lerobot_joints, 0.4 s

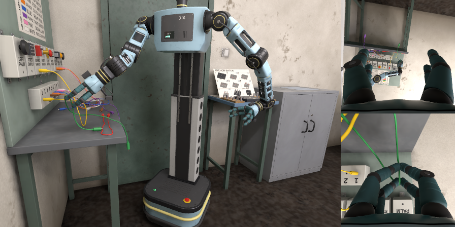R joints 46 -6 -37 38 -31 -70 -4, 675 -185 961, 56 -56 -61, 71 71 1, 0, tips 18 -1 130, 19 8 130, -19 9 131, -19 -1 131. L joints -14 50 -117 43 66 97 -97, 3 366 813, 64 -67 -39, 68 72 -12, 112, tips 19 66 131, 19 -66 131, -19 -66 131, -19 66 131. Torso joints 851. Base. Camera 1189 480 1101, -88 -41 -24, -43 90 2
{"right_j1.pos": 46.4, "right_j2.pos": -6.0, "right_j3.pos": -36.7, "right_j4.pos": 38.3, "right_j5.pos": -30.7, "right_j6.pos": -70.2, "right_j7.pos": -3.7, "right_grip.pos": 0, "right_thumb_x.pos": 18.2, "right_thumb_y.pos": -1.3, "right_thumb_z.pos": 129.5, "right_index_x.pos": 18.6, "right_index_y.pos": 8.0, "right_index_z.pos": 130.3, "right_middle_x.pos": -18.6, "right_middle_y.pos": 8.6, "right_middle_z.pos": 130.8, "right_ring_x.pos": -18.6, "right_ring_y.pos": -0.9, "right_ring_z.pos": 131.0, "left_j1.pos": -13.8, "left_j2.pos": 50.1, "left_j3.pos": -117.4, "left_j4.pos": 42.7, "left_j5.pos": 66.3, "left_j6.pos": 97.5, "left_j7.pos": -97.3, "left_grip.pos": 100, "left_thumb_x.pos": 18.6, "left_thumb_y.pos": 66.0, "left_thumb_z.pos": 131.1, "left_index_x.pos": 18.6, "left_index_y.pos": -66.1, "left_index_z.pos": 131.0, "left_middle_x.pos": -18.6, "left_middle_y.pos": -66.1, "left_middle_z.pos": 131.0, "left_ring_x.pos": -18.6, "left_ring_y.pos": 66.1, "left_ring_z.pos": 131.1, "t1.pos": 850.5, "forward.pos": 0.0, "left.pos": 0.0, "turn_left.pos": 0.0}

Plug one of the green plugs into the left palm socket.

{"right_j1.pos": 35.3, "right_j2.pos": 1.7, "right_j3.pos": -37.0, "right_j4.pos": 52.5, "right_j5.pos": -31.1, "right_j6.pos": -70.9, "right_j7.pos": -3.9, "right_grip.pos": 0, "right_thumb_x.pos": 18.3, "right_thumb_y.pos": 21.7, "right_thumb_z.pos": 113.5, "right_index_x.pos": 18.6, "right_index_y.pos": -28.8, "right_index_z.pos": 103.5, "right_middle_x.pos": -18.6, "right_middle_y.pos": -29.0, "right_middle_z.pos": 103.1, "right_ring_x.pos": -18.6, "right_ring_y.pos": 35.3, "right_ring_z.pos": 100.3, "left_j1.pos": -13.8, "left_j2.pos": 50.1, "left_j3.pos": -117.4, "left_j4.pos": 42.6, "left_j5.pos": 66.3, "left_j6.pos": 97.5, "left_j7.pos": -97.2, "left_grip.pos": 100, "left_thumb_x.pos": 18.6, "left_thumb_y.pos": 66.1, "left_thumb_z.pos": 131.0, "left_index_x.pos": 18.6, "left_index_y.pos": -66.1, "left_index_z.pos": 131.0, "left_middle_x.pos": -18.6, "left_middle_y.pos": -66.1, "left_middle_z.pos": 131.0, "left_ring_x.pos": -18.6, "left_ring_y.pos": 66.1, "left_ring_z.pos": 131.0, "t1.pos": 850.5, "forward.pos": -0.1, "left.pos": -0.2, "turn_left.pos": 0.0}
